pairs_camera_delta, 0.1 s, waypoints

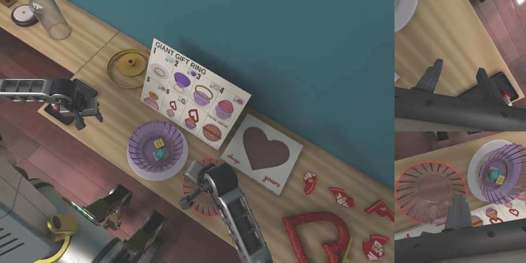R -5 150 702, -28 20 94, -79 -61 -10, 0. L -406 -46 864, -6 36 93, -99 9 -10, 60. Base. Camera 1741, 6 -35 -93

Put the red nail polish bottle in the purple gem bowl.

R: position x=+1 y=+0 z=+0 rotation rx=-0.6 ry=+0.8 rz=-0.3 | L: position x=-51 y=-20 z=+6 rotation rx=+0.3 ry=-0.7 rz=-0.6 | base forward=+1 left=+0 turn_left=+0.0
